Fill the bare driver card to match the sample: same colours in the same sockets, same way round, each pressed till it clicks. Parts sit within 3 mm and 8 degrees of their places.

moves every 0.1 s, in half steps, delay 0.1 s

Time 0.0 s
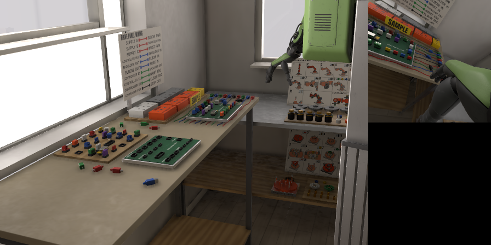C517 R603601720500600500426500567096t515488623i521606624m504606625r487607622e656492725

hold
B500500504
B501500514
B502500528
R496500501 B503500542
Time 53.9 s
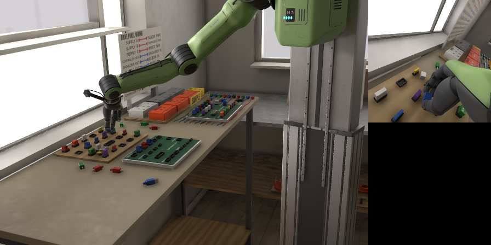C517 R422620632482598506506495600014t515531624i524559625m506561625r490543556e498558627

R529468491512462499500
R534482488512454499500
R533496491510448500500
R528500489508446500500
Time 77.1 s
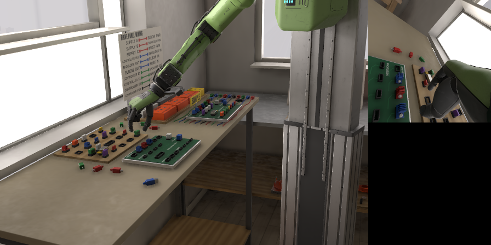C517 R451614607478598504414483452022t515521625i515572626m506543574r490540566e521536671

R431494468493554497500t500501500i500498500m501500500r500500501
R432492470495554495500t499500500i499502500m500500501r500500501
R432490472496554491500t499497501
R433488474495552489500t500499500
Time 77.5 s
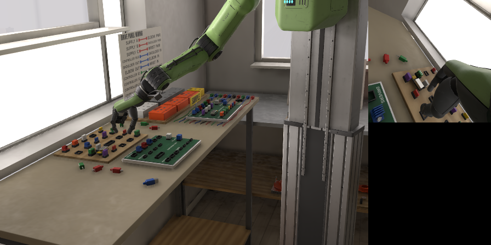C517 R438613601483598507402484489018t515523624i515569625m506543574r490540566e520551655

R437490475495546487500
R442490478495542487500
R453492484495534489500
R462492488496526491500
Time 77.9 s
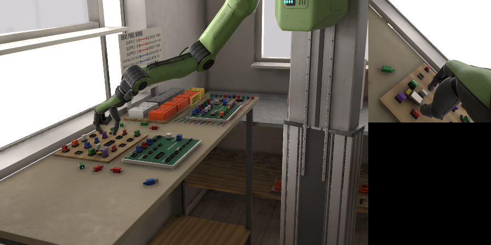C517 R426612595496600507402494521019t515523624i515571625m506543574r490540566e512556635

R476494493496516493500
R485496497499510496500
hold
R498498500500502500500
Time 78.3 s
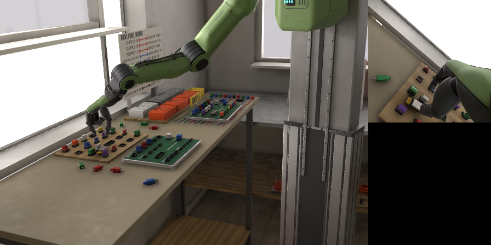C517 R421611593501600505405499532019t515523624i515571625m506543574r490540566e506554625

hold
R500498500
hold
R500508500e500510502
R500524500e500526502
R500540500e500540502
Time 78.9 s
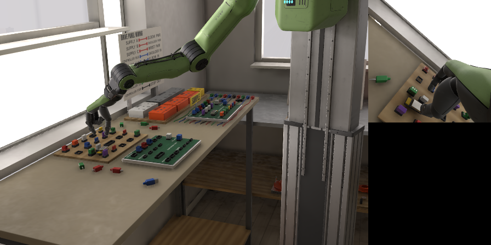C517 R421612593501600505405499532019t515523624i515571625m506543574r490540566e506555625

R500544500e500544500
R500536500e500538500
R500520498e500522500
Re500506500
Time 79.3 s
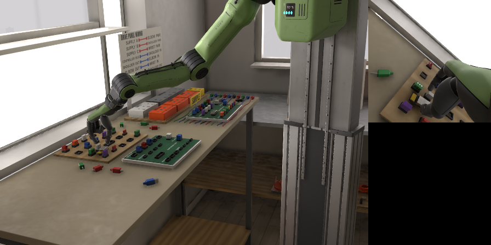C517 R421620594501600505405499533019t515523624i515571625m506543574r490540566e506563625

hold
hold
hold
R500510502
